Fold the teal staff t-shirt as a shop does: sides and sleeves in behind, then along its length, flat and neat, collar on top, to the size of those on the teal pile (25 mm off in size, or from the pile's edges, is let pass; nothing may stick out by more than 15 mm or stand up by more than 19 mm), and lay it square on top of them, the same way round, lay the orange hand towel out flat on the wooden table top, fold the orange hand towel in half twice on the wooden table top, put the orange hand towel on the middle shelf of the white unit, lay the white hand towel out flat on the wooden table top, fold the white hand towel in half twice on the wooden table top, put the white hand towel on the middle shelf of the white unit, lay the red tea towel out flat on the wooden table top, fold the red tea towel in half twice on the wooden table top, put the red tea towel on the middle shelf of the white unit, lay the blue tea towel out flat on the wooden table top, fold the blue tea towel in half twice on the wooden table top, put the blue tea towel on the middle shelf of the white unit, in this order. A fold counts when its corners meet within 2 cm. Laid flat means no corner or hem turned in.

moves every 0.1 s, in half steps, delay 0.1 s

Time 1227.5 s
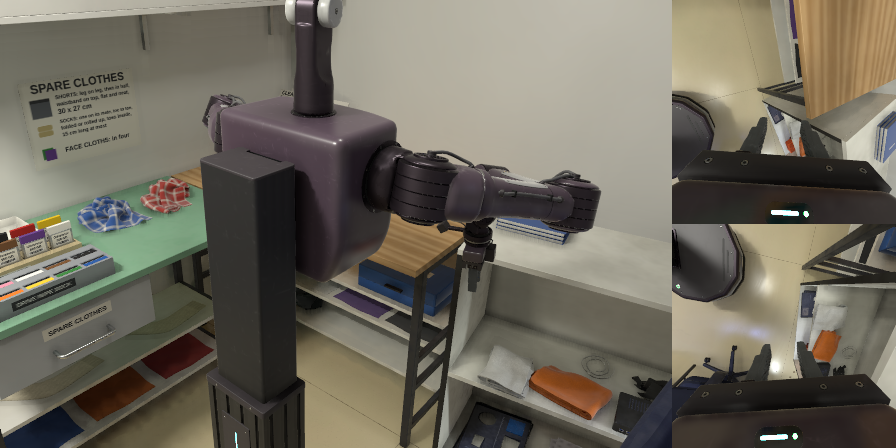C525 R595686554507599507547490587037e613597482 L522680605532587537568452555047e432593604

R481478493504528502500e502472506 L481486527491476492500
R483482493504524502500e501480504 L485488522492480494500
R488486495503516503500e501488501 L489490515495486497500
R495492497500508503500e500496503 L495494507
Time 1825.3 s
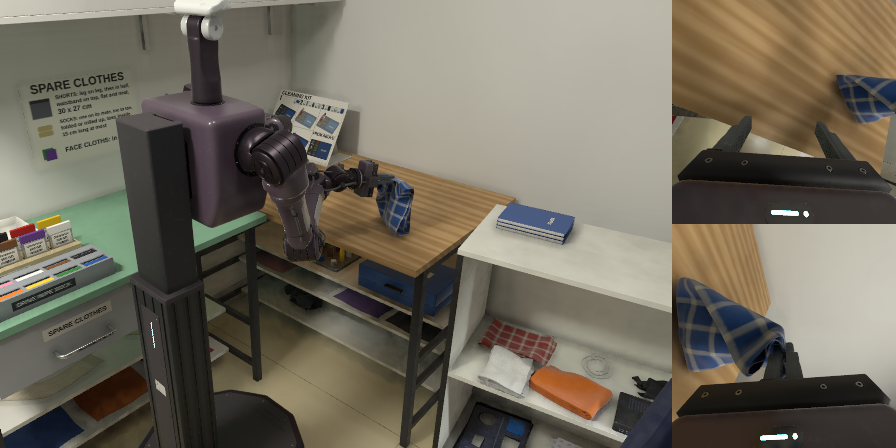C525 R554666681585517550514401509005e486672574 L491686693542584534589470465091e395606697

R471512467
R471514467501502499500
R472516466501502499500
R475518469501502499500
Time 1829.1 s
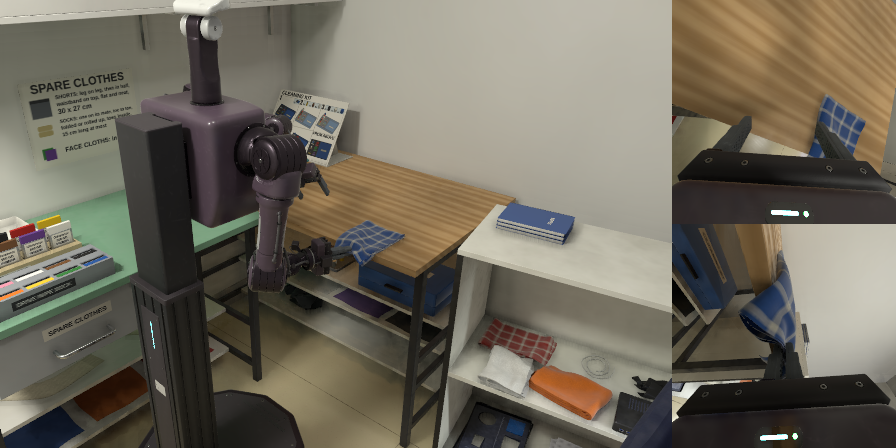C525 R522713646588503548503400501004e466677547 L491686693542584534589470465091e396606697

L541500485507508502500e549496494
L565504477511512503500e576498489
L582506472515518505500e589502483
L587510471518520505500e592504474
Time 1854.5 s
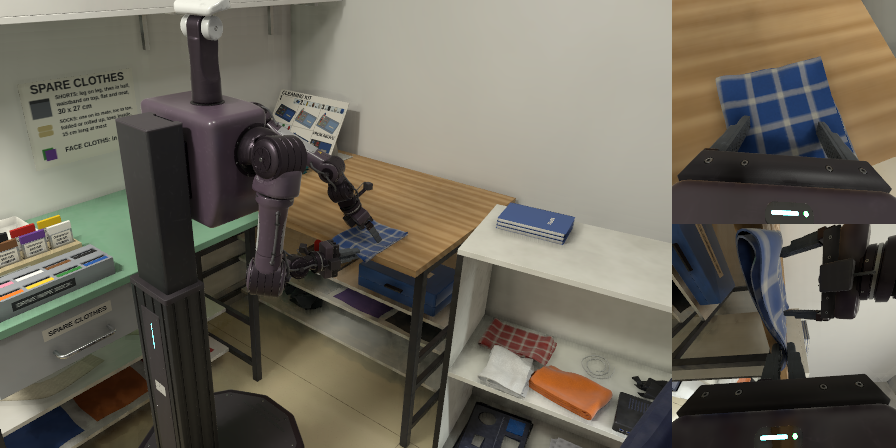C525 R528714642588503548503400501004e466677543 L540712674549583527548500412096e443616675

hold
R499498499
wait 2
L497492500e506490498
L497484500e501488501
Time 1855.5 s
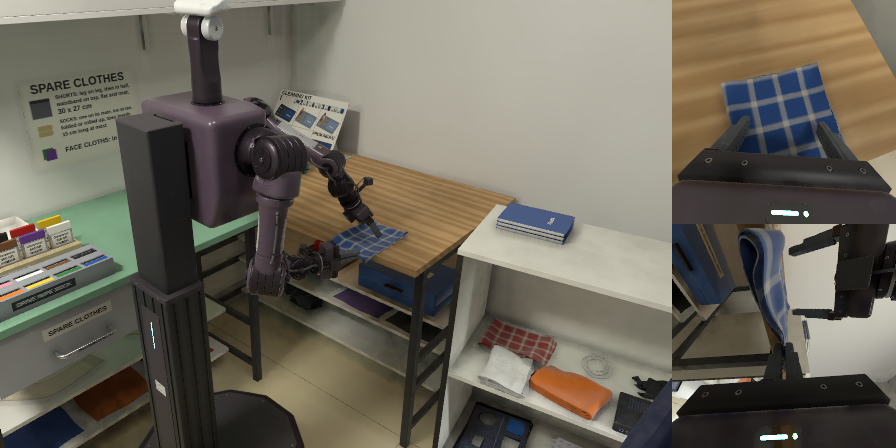C525 R528714642588503548503400501004e466677543 L540706674549583527549500413092e443611676

R499490501 L475468508499494501500
R500486503 L461466510499492501494
R503480503499498501500 L444466518499492501500
R504474504 L432466523499492501493
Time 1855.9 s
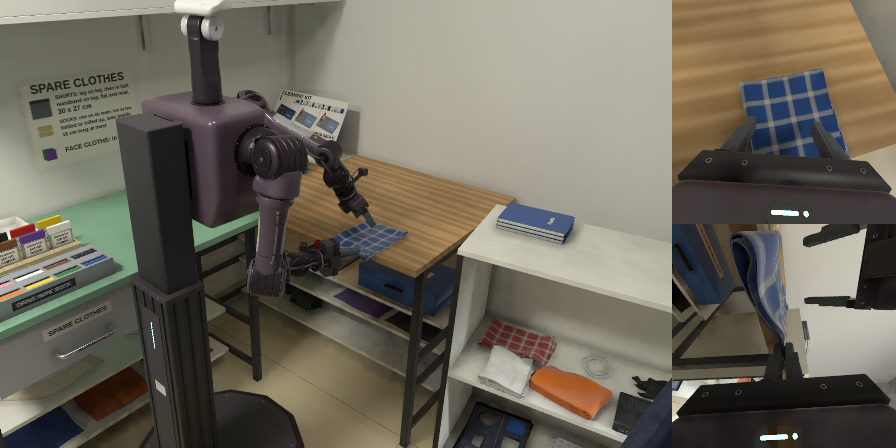C525 R529710643587505549505400502004e467677542 L530698677546584529554499416073e437606682

R504472504 L426466525500492503500
R504470504500500500500 L421468525500492503494
R504468504 L419472524499492501500
R505468506499500501500 L422474524500490500493e442476528
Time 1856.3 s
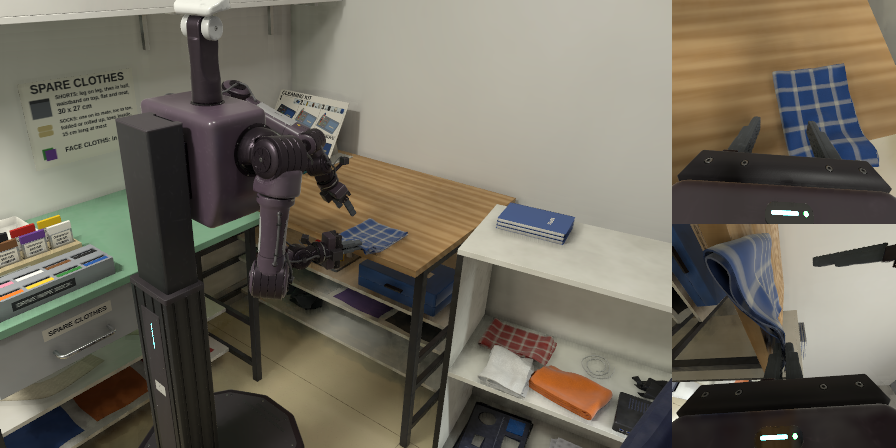C525 R530704645587506549505400503004e468677540 L512692683544584531559499419060e423601690

R505470506499498501500 L429476520499490501500
R505472506 L440478516499490501500
R507474505500498503500 L450482513496482498500
R505472506500498503500 L454486509490476495497
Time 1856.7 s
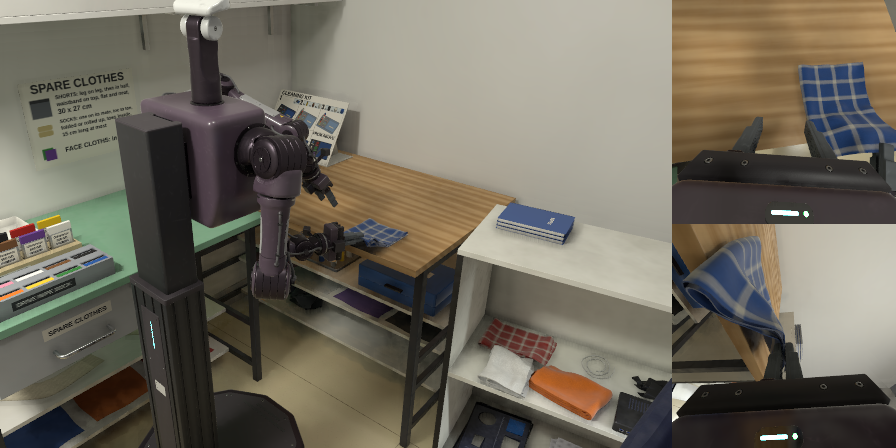C525 R531699646586507550506400504004e470677539 L501688687541585534566498425060e412597694

R507474507499498501500 L457486506488474492500
R507474507499498501500 L457484506489472491500
R509474508 L460486506491472492500
R509474508499496501500e520500504 L461488505489472494496
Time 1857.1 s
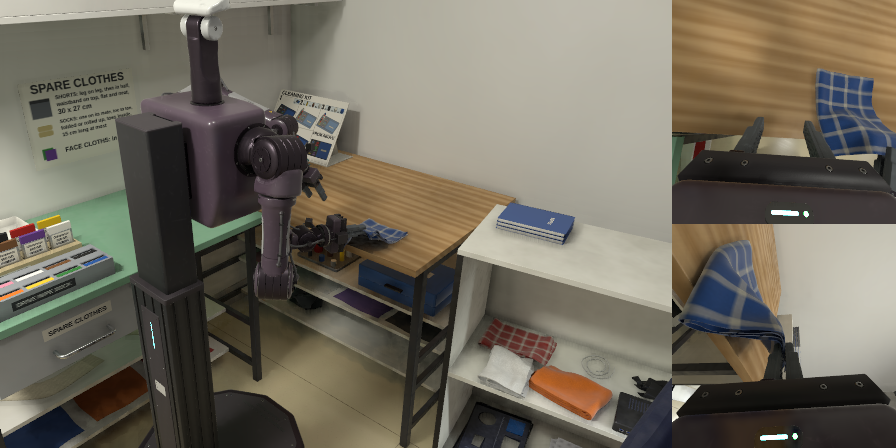C525 R533693648586509551508400505004e472677539 L491684689539585535581486443052e403597696

R511474509 L463488503488472492500
R509474508500498503500 L464488502489474491500
R509474508500498503500 L462490502491474492500
R508474509499496501500 L463490503489472494497
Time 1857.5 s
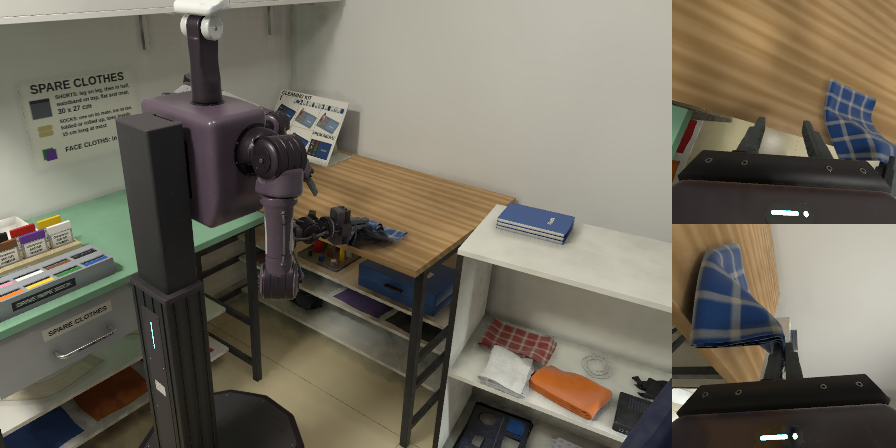C525 R535688650584511553509401506004e475677540 L483682689538586535589477460053e395598697

R509472510 L466490504489472494500e476494500
R509472508500498503500 L469490501488472492500
R508472506500498503500 L467490502489472491500
R508472506499496501500 L467490502491474492497
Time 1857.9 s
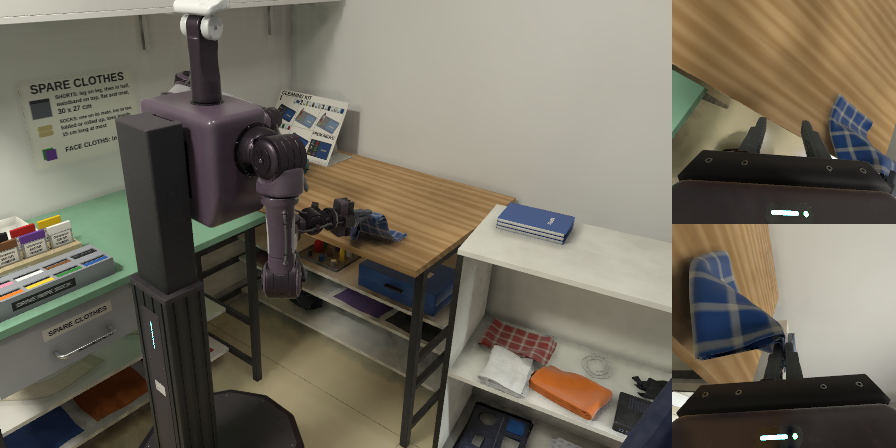C525 R537682653583512554510401506004e477677541 L476680691535586536593469482050e388597697

R508472506 L469490501489474494500
R507470505499498501500 L470490502489472494500
R505470503500498503500 L470492502489472491500
R504470502500498503500 L469492504489472491497
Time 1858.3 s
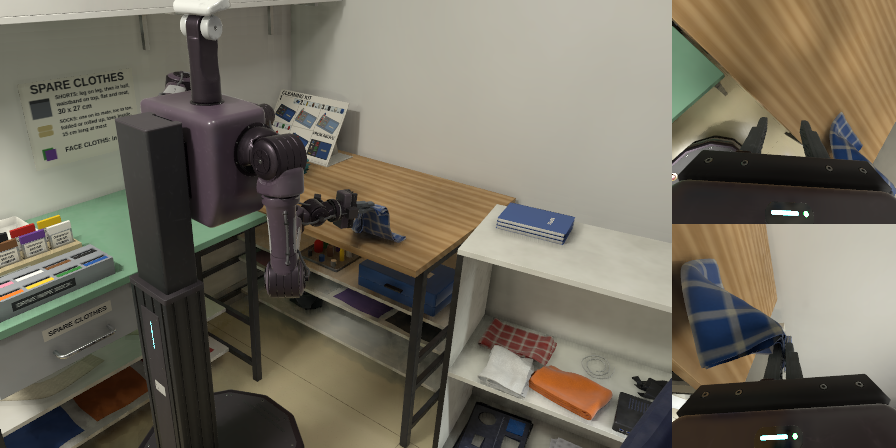C525 R539676655582514556512401508004e478677542 L469679692533587535593463505047e381598697

R503470503499496501500 L467492502489474494500
R503468503499496501500 L470492502489474494500
R504468502499496501500 L473492503491472492500
R503466500498498504500 L471492504491472492500
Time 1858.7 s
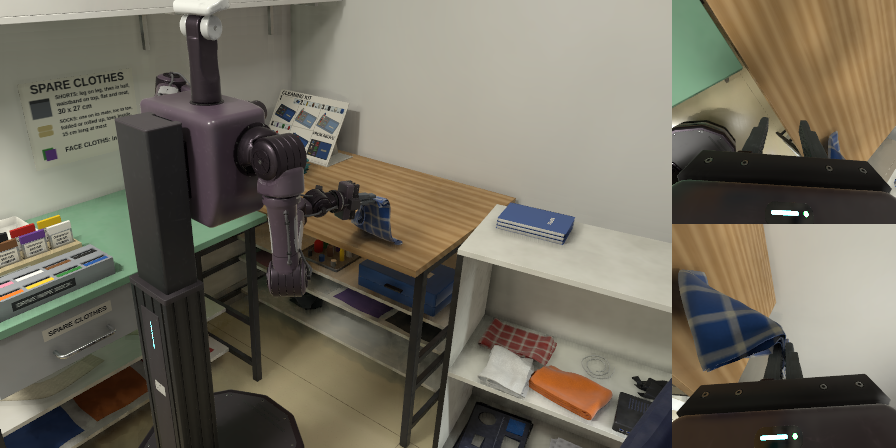C525 R539668656580516558513401510004e480677543 L462677693531589535586458530044e374598695

R501466501498498504500 L473492503489472491500
R500466503500496503500 L473492503488472492497
R501466501499496501500 L473492503488474492500
R503466500497498503500 L474492504491474492500
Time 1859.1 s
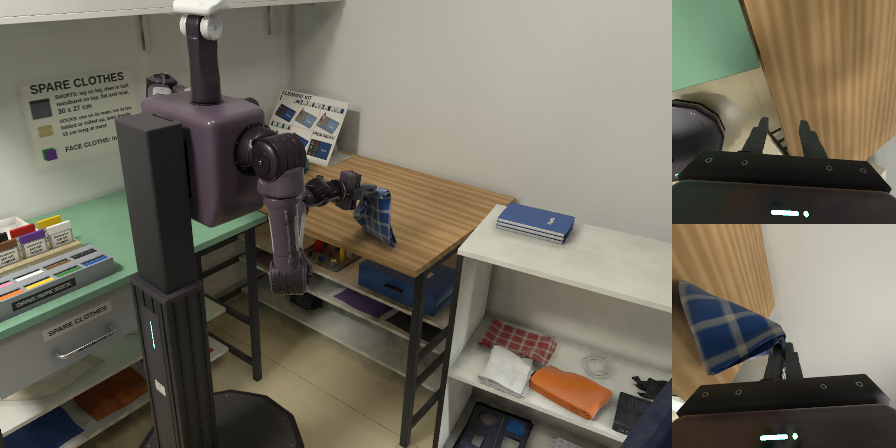C525 R540661657578518560515402511004e480677546 L456676694530590533575457551041e367599693

R500464500498498504500 L476494503491472492500
R500464500500496503500 L476494503489474494500
R499470499 L480496502492478494500
R499480499499498501500 L487496501495484494500
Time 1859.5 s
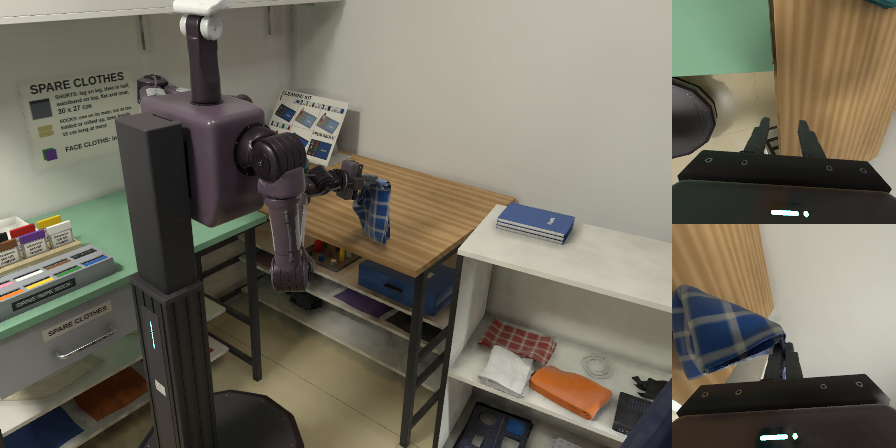C525 R539654657577520561516402512004e481677549 L451675695528590532562457566041e362600691

R500488497
hold
L500498497
hold
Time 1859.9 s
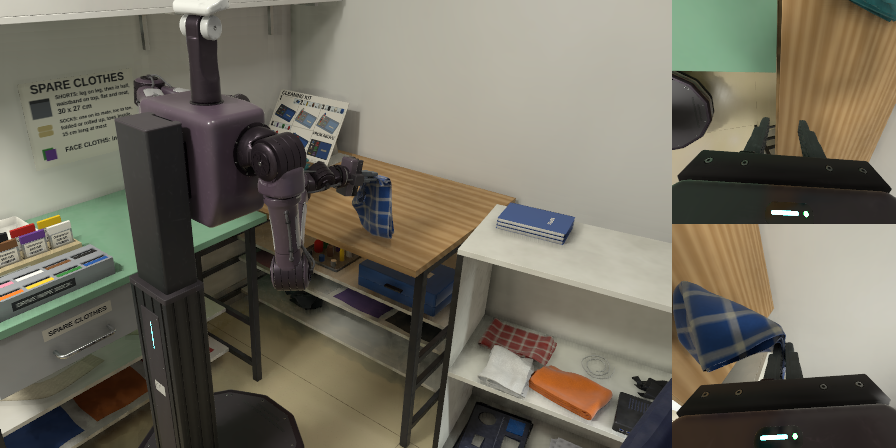C525 R540654657576521561516402513004e481677550 L450675696528590532560457568041e361600691

hold
hold
L500498494
hold
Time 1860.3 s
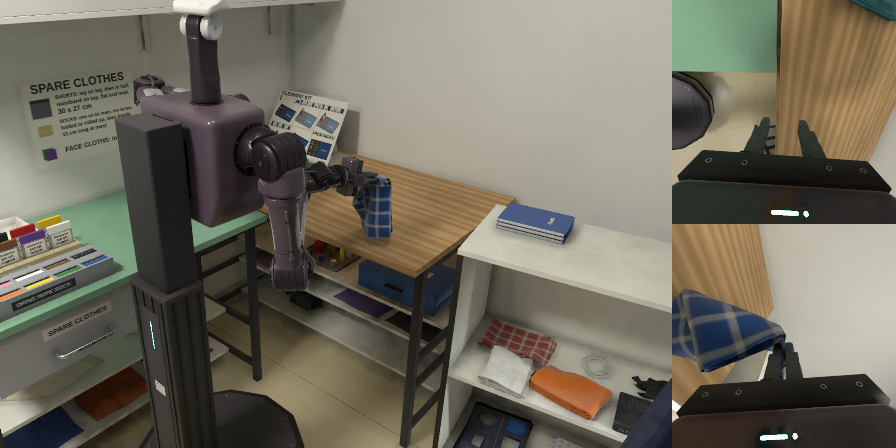C525 R539654657576521561516402513004e481677550 L450675695528590532560457567041e361600691

R502498496 L502498496
hold
hold
hold
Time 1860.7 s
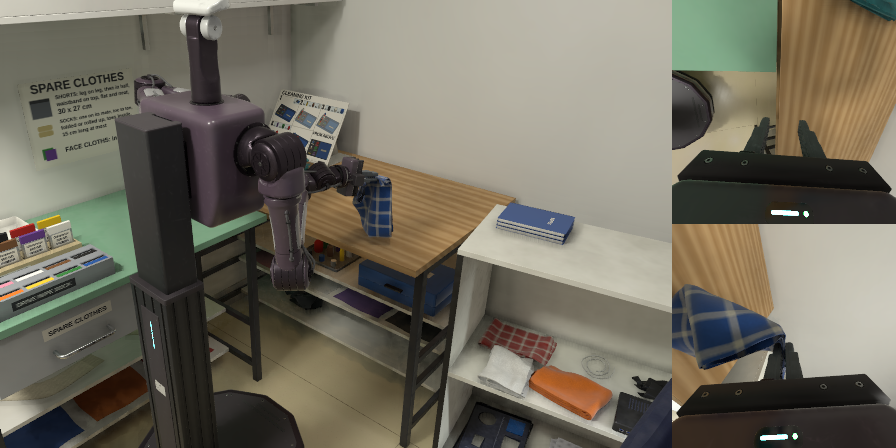C525 R540653657576521561516402513004e481677550 L451675695528590532560457567041e361600691

hold
hold
hold
hold
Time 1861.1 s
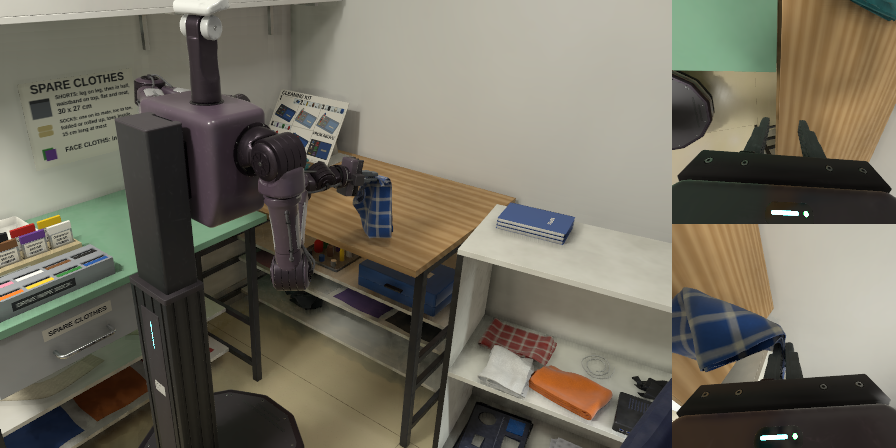C525 R540653657576521561516402513004e481677550 L451675695528590532560457567041e361600691

hold
hold
hold
hold
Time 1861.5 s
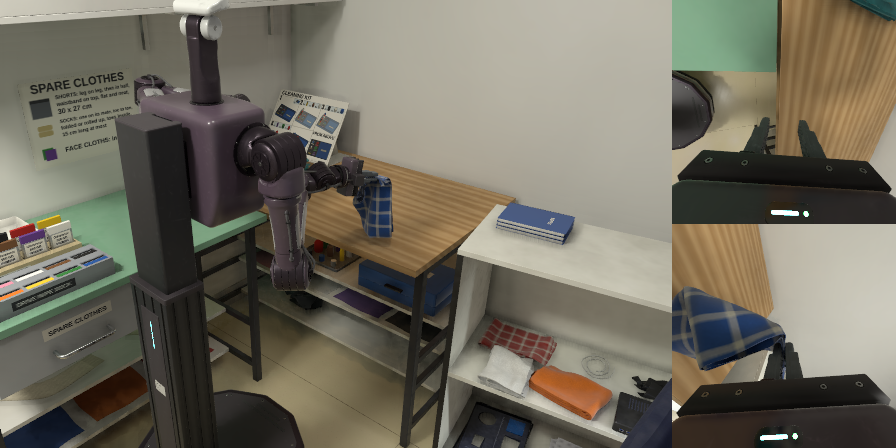C525 R540653657576521561516402513004e481677550 L451675695528590532560457567041e361600691

hold
hold
hold
hold
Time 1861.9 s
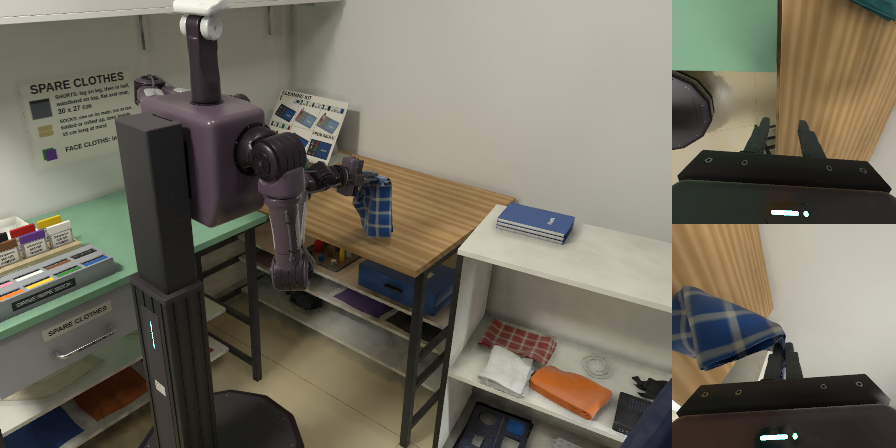C525 R540653657576521561516402513004e481677550 L451675695528590532560457567041e361600691

hold
hold
hold
hold
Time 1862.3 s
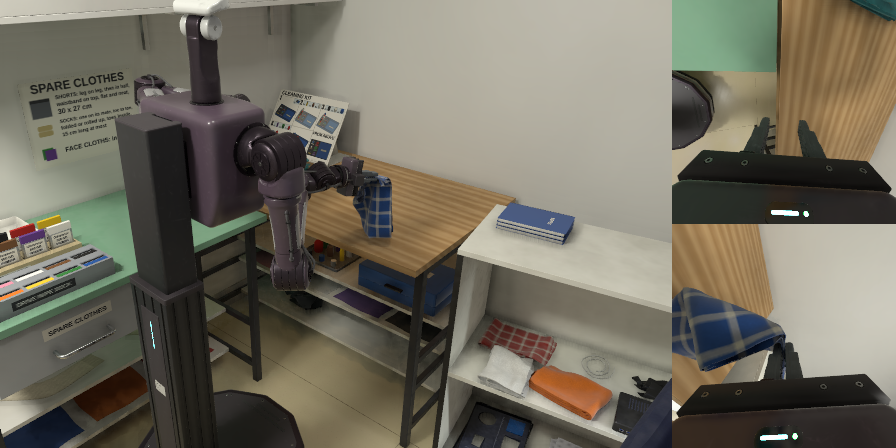C525 R540653657576521561516402513004e481677550 L451675695528590532560457567041e361600691

hold
hold
hold
B499498500
B494491500
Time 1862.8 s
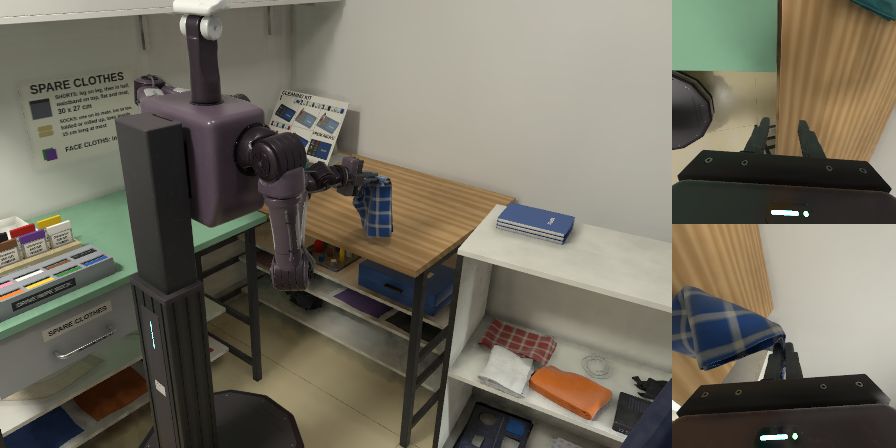C525 R540654657576521561516402513004e481677549 L451675695529590532560457568041e361600691

B487480501
B480468501
B475459501
B471453500
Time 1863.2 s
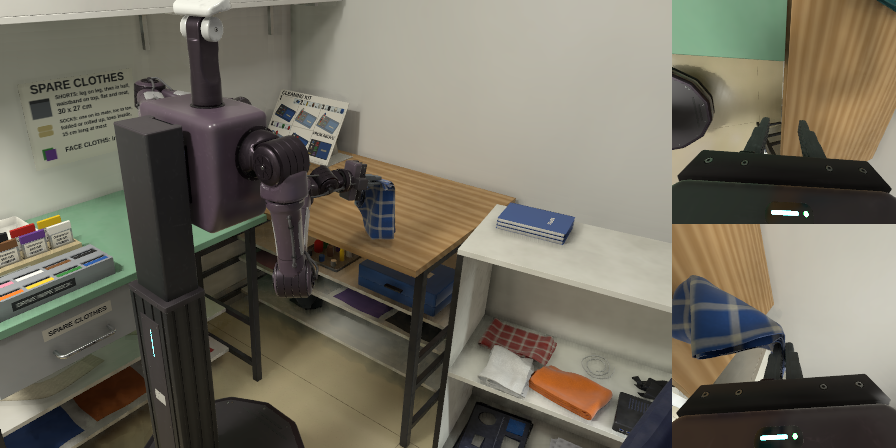C525 R545653639576521561516402513004e485677534 L455675677528590532560457567041e365599676

B469450500
B468450501
B470453502
B475460501
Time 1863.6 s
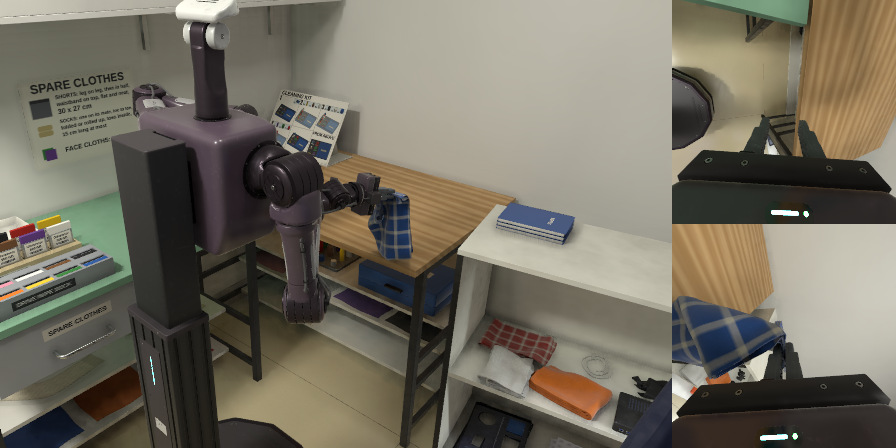C525 R551653615576521562516402513004e492677511 L462674653528590532560457568041e372600651

B480468500
B487478500
B494490500
B499494501
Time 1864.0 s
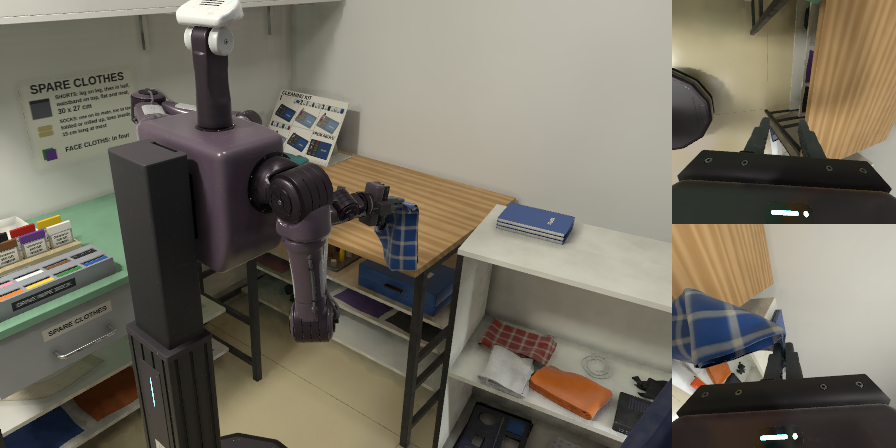C525 R555653606576521562517402513004e496677499 L466674644528590532560457568041e375600640

B500487501
B500475502
B499463502
L509490484501500501500 B498452503
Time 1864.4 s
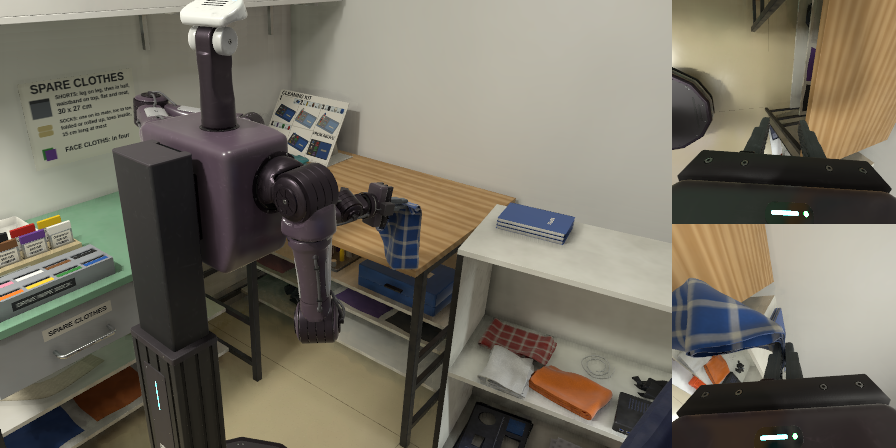C525 R562653600576521562516402513004e504677493 L473675637528590532559457568041e382600633

B498445504
B498440504
B498437504
B498436505
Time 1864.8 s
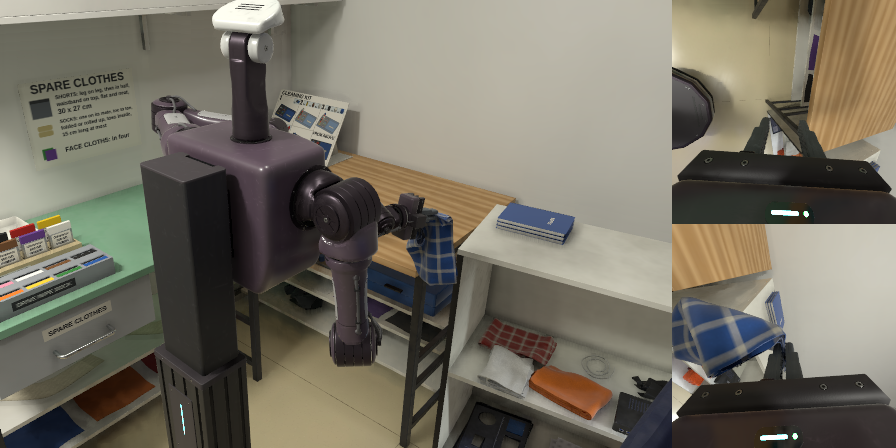C525 R579654584575521563516402513004e523677476 L489675621527591532559458569041e400600615

B498437505
B498440504
B499446503
B499454503
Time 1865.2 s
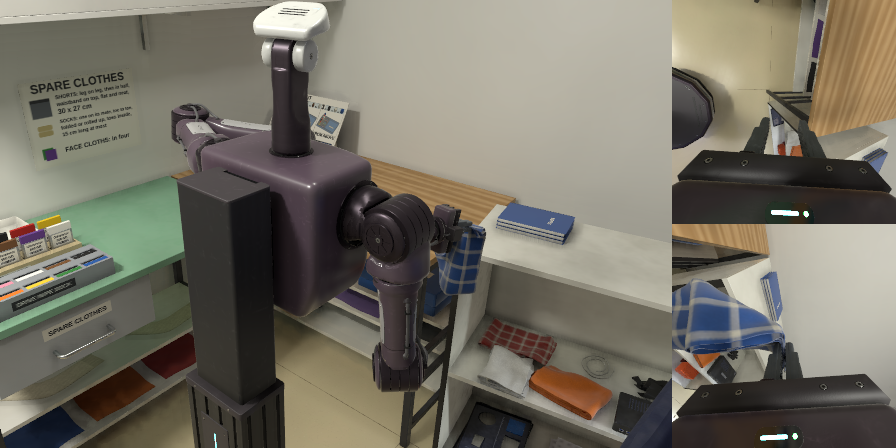C525 R598653568574521564516402513004e543677459 L508674603527591533558458570041e418600596

B499463502
B499473502
B499485501
hold
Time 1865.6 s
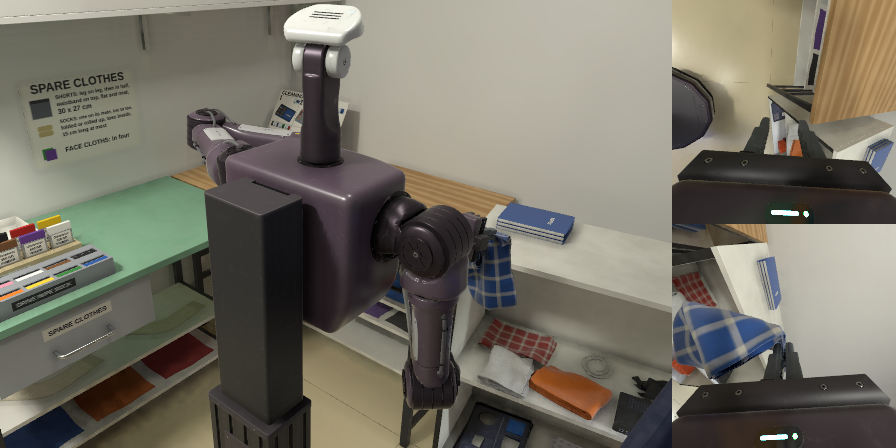C525 R607654560574521564516402513004e552677451 L517674594526591533557458570041e426600587

hold
hold
hold
R503500495
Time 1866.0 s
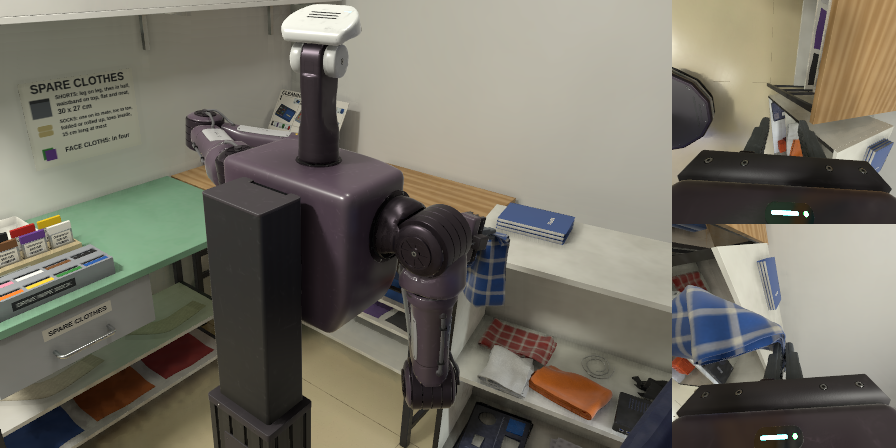C525 R606653561574521564516402514004e552677451 L515675596527591533557458570041e426600587

hold
hold
hold
hold
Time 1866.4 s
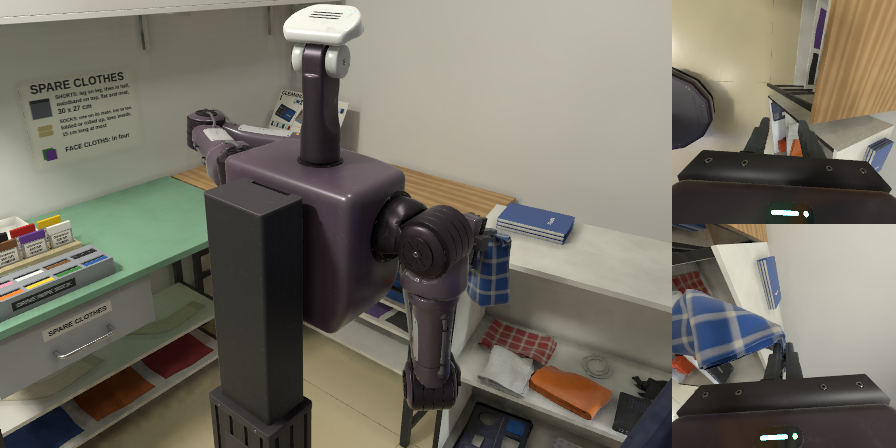C525 R606654561574521564516402514004e552677451 L516674595527591533557458570041e426600587

hold
hold
R502500496
R500504497 L500504497
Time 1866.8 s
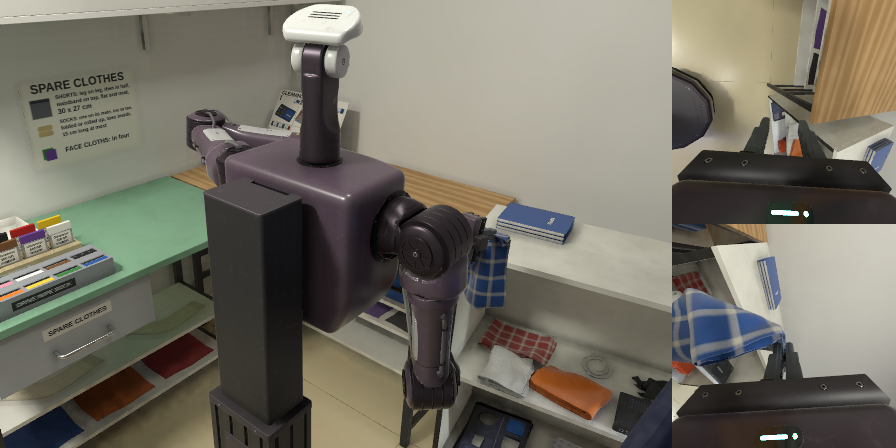C525 R606654561574521564516402514004e552677451 L516675595527591533557458570041e426600587

R500510497e500512503 L500510497e501512501
R500518497e501522504 L500516497e501522501
R500524497e501528504 L500522497e501528501
R500528497e501532504 L500528497e501530501
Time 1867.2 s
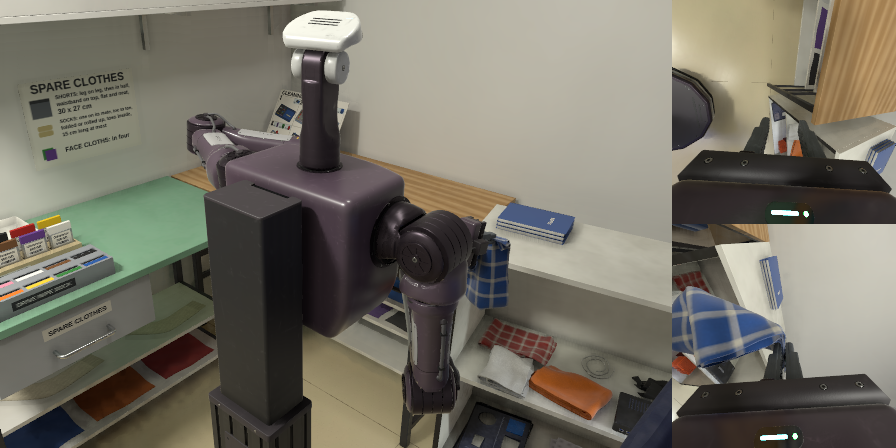C525 R606658561574521564516402514004e552681451 L516679595527591533557458570041e426604587

R500534497e500538503 L500536497e501536501
R500540497e501540501 L500540497e501542501
R500546497e501540499 L500546497e501544501
R500548497e502540496 L500548497e501544501
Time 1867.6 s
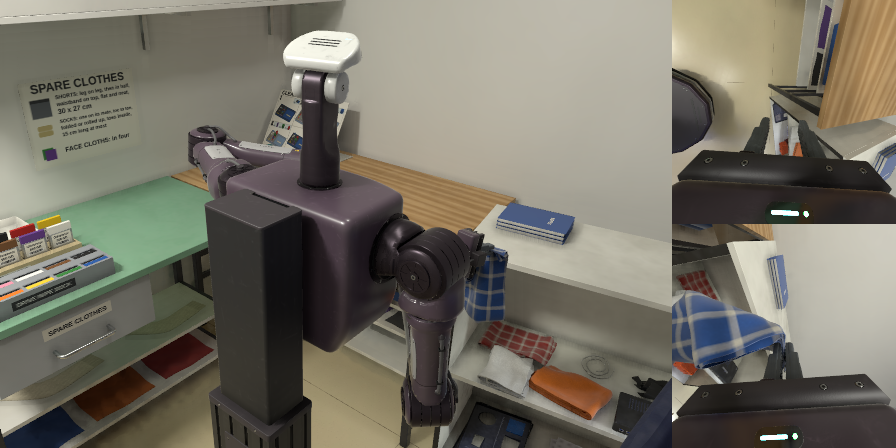C525 R606668561574521564516402514004e552690451 L516689595527591533557458570041e426612587

R499546496e501540499 L500544497e501542501
R499540496e501540501 L500538497e501540501
R500536497e500540503 L500536497e501540501
R500536497e500540503 L500536497e501540501
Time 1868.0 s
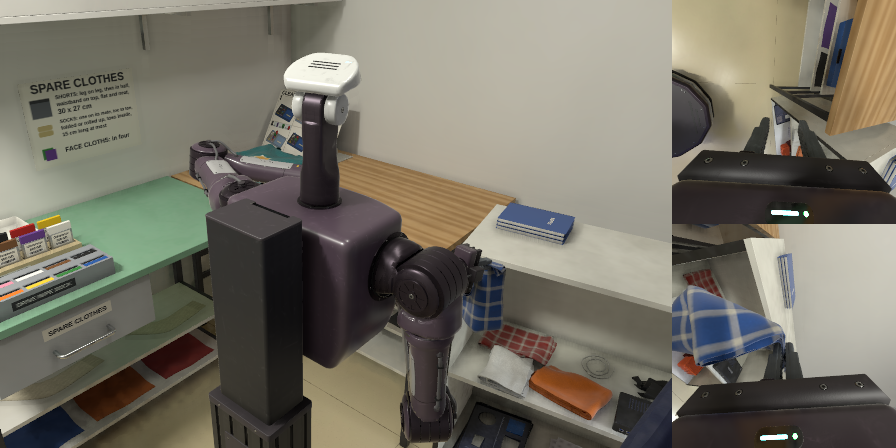C525 R606677561574521564516402514004e552698450 L516698595527591533557458570041e426622587

R500540497e500540503 L500538497e501540501
R500540497e501540501 L500540497e501540501
R500538497e500540503 L500538497e501540501
R500538497e500540503 L500538497e501540501
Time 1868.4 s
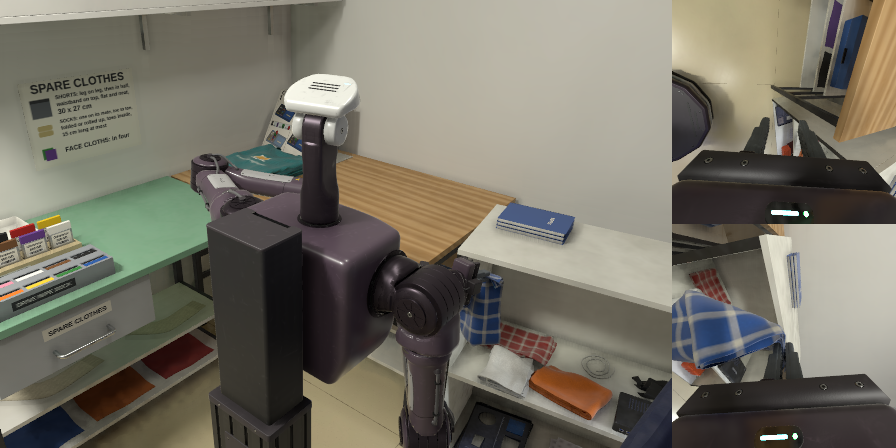C525 R606687561574521564516402514004e552707450 L516708595527591533557458570041e426630587

R500538497e500540503 L500536497e501540501
R500538497e501540504 L501536499e501540501
R500540497e501540501 L500538497e501540501
R500538497e501540501 L500540497e501540501
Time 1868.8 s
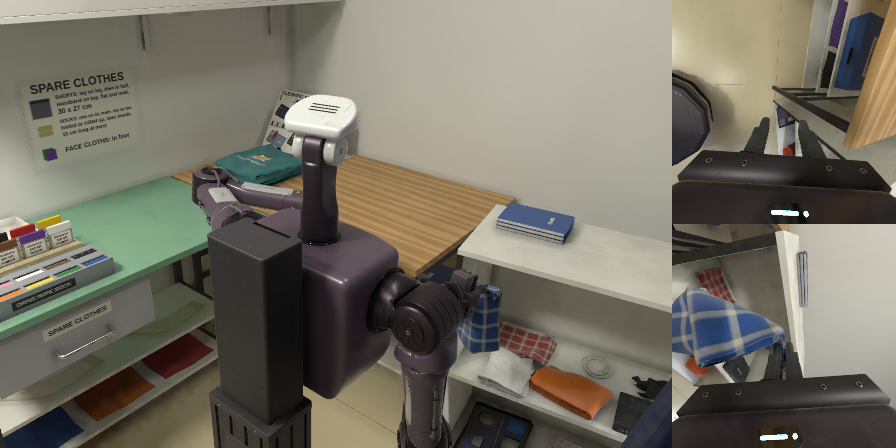C525 R606696561574521564516402514004e552716450 L516717595527591533557458570041e427639587

R500538497e500540503 L500538497e501540501
R500536497e501540504 L500536497e501540501
R500538497e501540504 L500536497e501540501
R500540497e501540501 L500540500e501542501
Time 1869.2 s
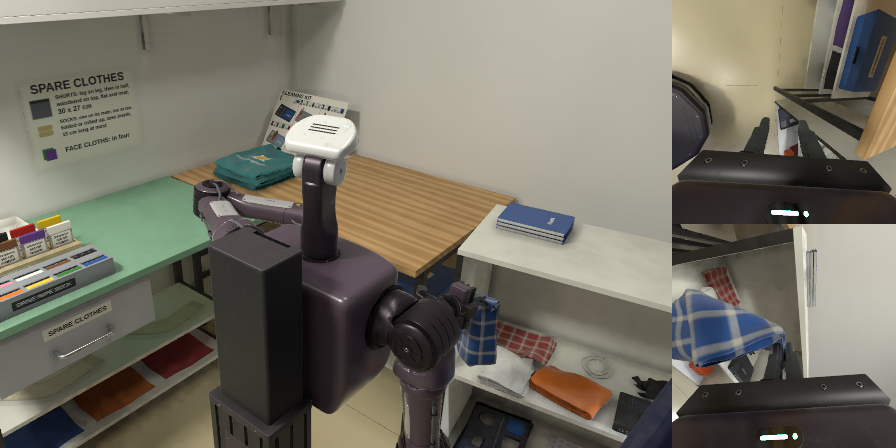C525 R606704561574521564516402514004e552725450 L516725595527591533557458570041e427648587

R500540497e501540501 L499540499e501542501
R500538497e500540503 L500538497e501540501
R500538497e500540503 L500536497e501540501
R500538497e500540503 L500536497e501540501
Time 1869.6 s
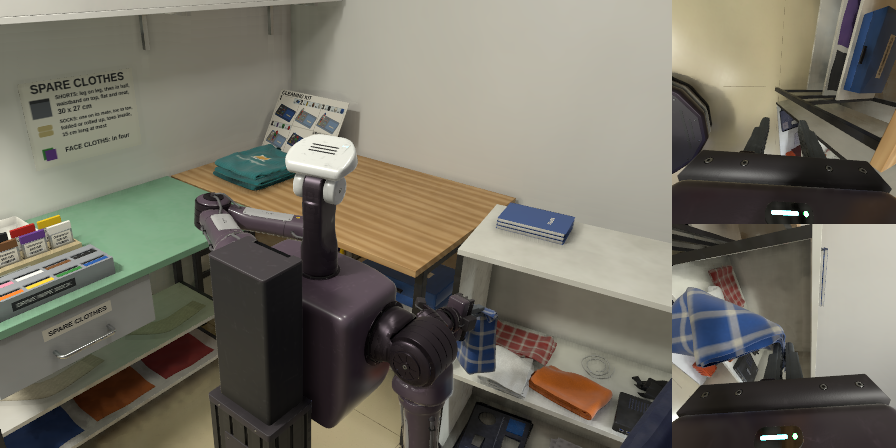C525 R606713561574521564516402514004e552734450 L516734595527591533557458570041e427657587

R500540497e500540503 L500540497e501540501
R499538499e501540504 L501540499e501540501
R500540500e501540501 L501540499e501540501
R501538499e500540503 L499536499e500540500
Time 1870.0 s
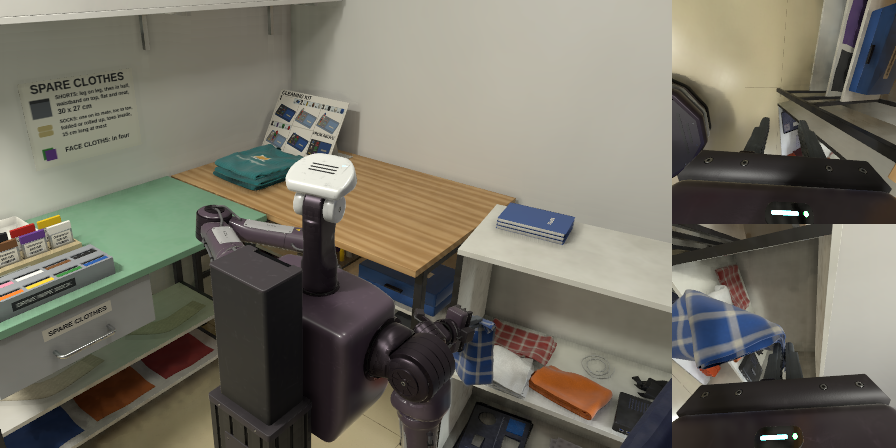C525 R606722561574521564516402514004e552743450 L516743595527591533557458570041e427666587

R500538497e501540501 L499536499e500540500
R500538497e501540501 L500538497e501540501
R500538497e501540501 L500540497e501540501
R500538497e500540503 L500538497e501540501
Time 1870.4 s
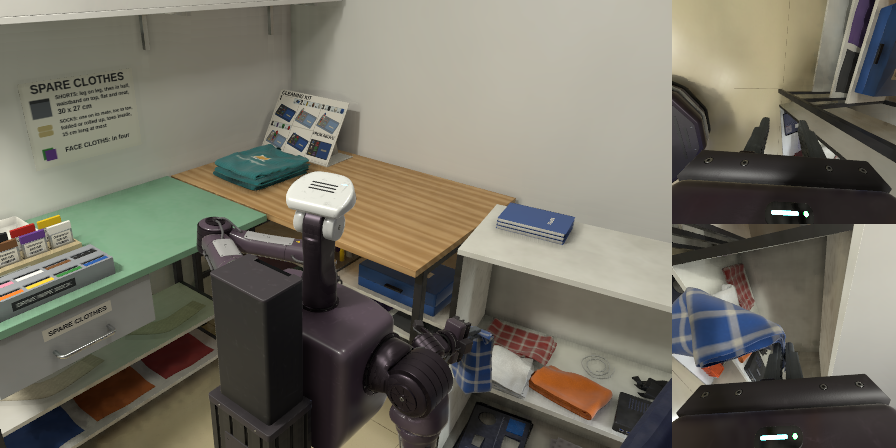C525 R606730561574521564516402514004e552752450 L516751595527591533557458570041e427675587

R500538497e500540503 L501536499e501540501
R500538497e500540503 L501536499e501540501
R499540499e501540501 L499540499e501542501
R499540499e500540503 L499540499e500542500
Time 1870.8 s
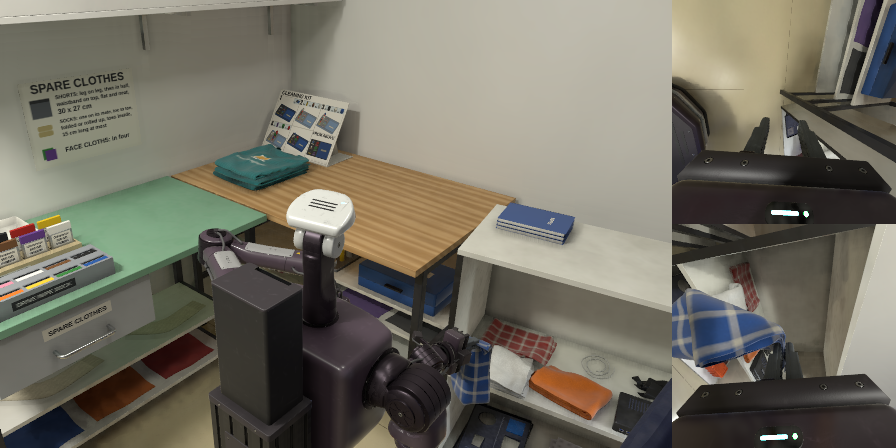C525 R606739561574521564516402514004e552761450 L516760595527591533557458570041e427684587

R501540499e500540503 L500540497e501540501
R501538499e501540501 L500538497e501540501
R500536497e501540501 L500536497e501540501
R500532497e501540504 L500532500e500538500
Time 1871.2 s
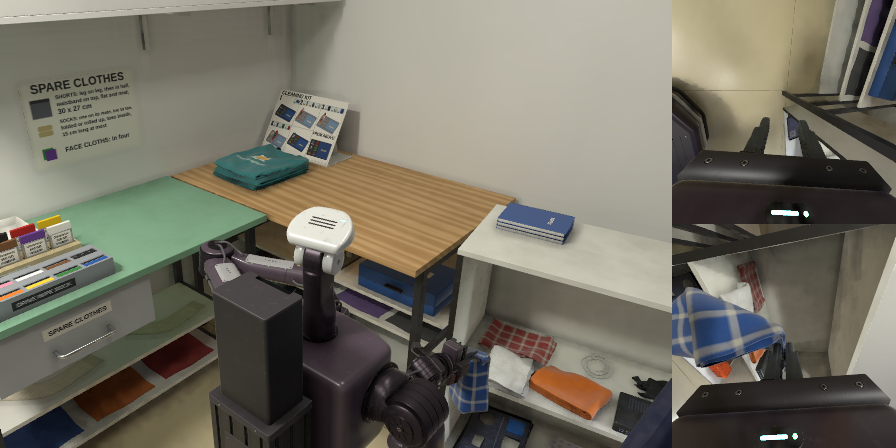C525 R606749561574521564516402514004e552770450 L516770595527591533557458570041e427693587

R499528499e499540508 L500526500e500536500
R499522499e499532508 L500522497e501530501
R500514497e500520503 L500514497e501520501
R501508499e500510500 L500508497
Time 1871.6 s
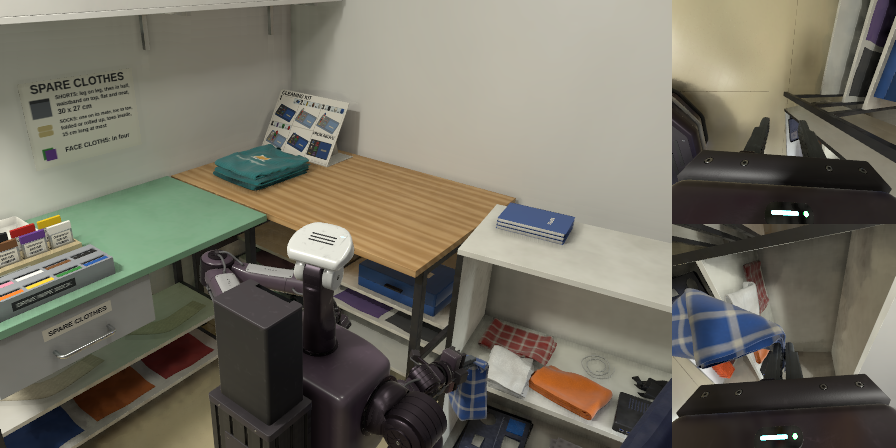C525 R606753561574521564516402514004e552777451 L516774595527591533557458570041e426699587

hold
hold
hold
hold
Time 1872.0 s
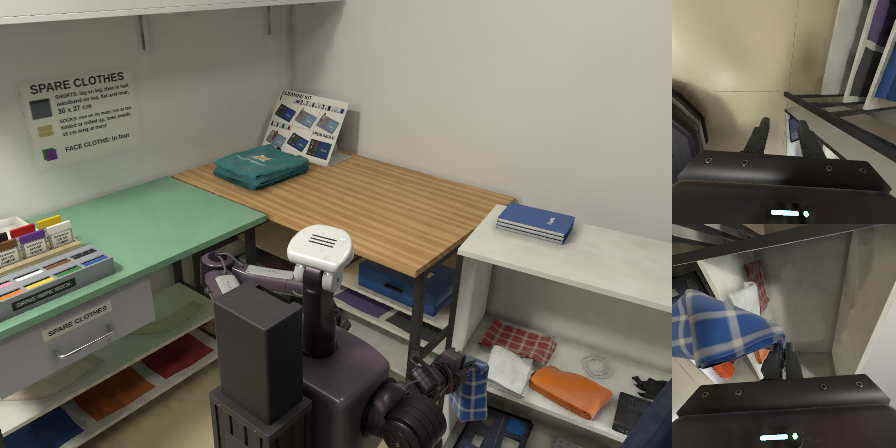C525 R606753561574521564516402514004e552777451 L516774595527591533557458570041e426700587

hold
R504498499500494500500 L489506494499500501500
R508494501500486500500 L478512487497500503500
R511490501501478499500 L466520480496500504500
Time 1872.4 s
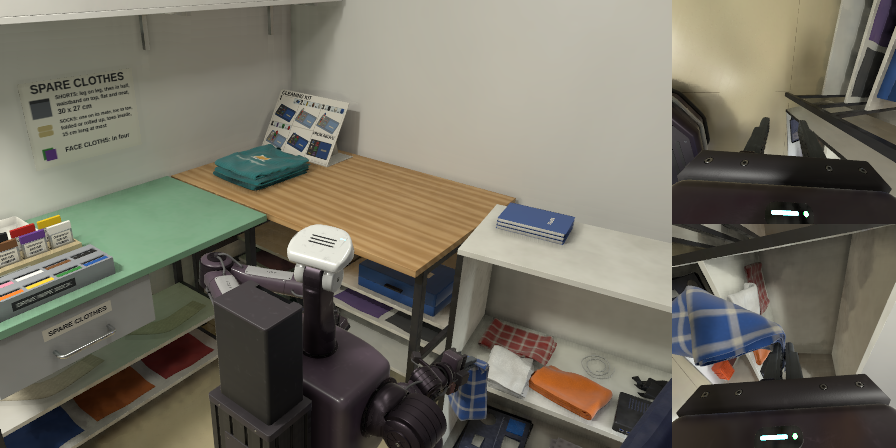C525 R607753561570521568515402515004e555777448 L513776594526591532558459571041e425700586

R515488502501472499500 L456526475494500505500
R515488502501470499500 L454528472494500505500
R515490502501468499500 L452528473494500505500
R515488502501468499500 L451528472494500505500
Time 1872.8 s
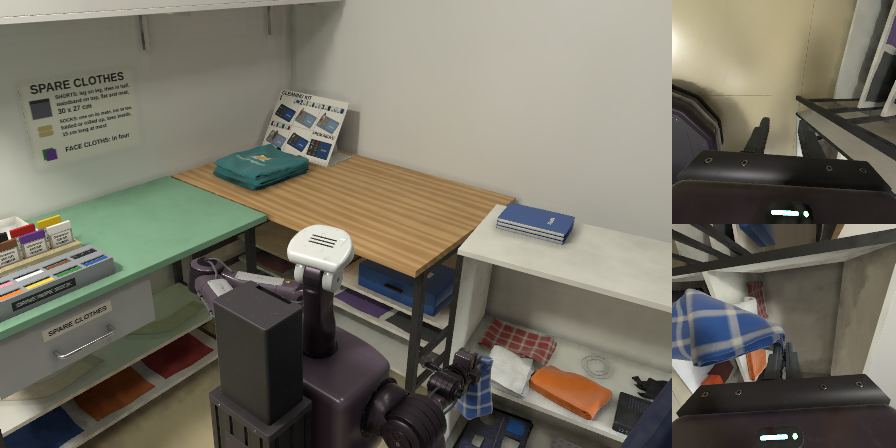C525 R611750562552519583510402516004e566774436 L502783588522594527559465573041e417702582

R515490502501468499500 L451528472493500507500
R515490502501468499500 L452530473493500507500
R517490504500468500500 L452530473494500505500
R517490504500468500500 L452528473494500505500
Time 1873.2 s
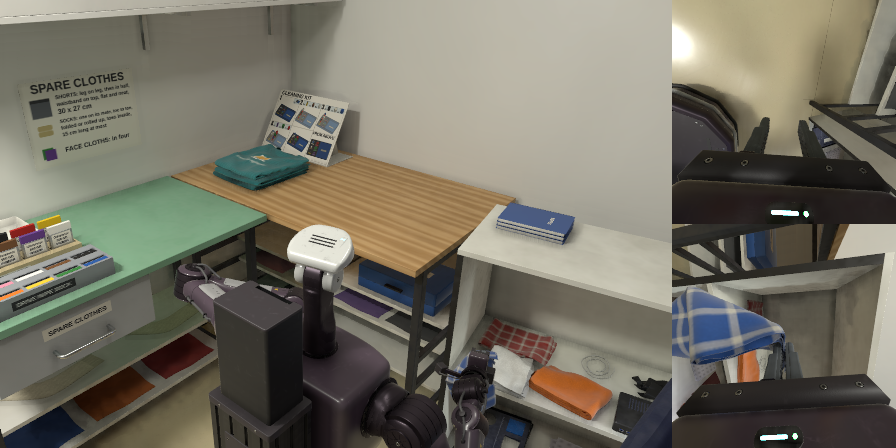C525 R615748563532518593505402518004e576769430 L491790582518596522561472574041e409704576

R515488502501470499500 L452528473494500505500
R515488502501470499500 L452528473493500507500
R517488504501468499500 L451528472493500507500
R518488503500468497500 L451530472494500505500
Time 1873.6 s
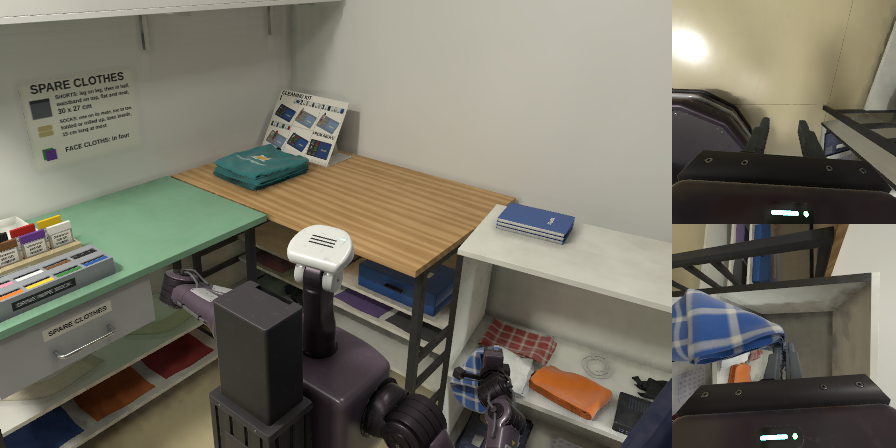C525 R618746564512517598500401517004e587763430 L482795576514598517562478575041e402704568

R518488503500470497500 L452528473493500504500
R517488504501470499500 L452528473493500504500
R514488504500470500500 L452528473494500505500e477498465
R515488502499470499500 L452530473493500507500e479500470
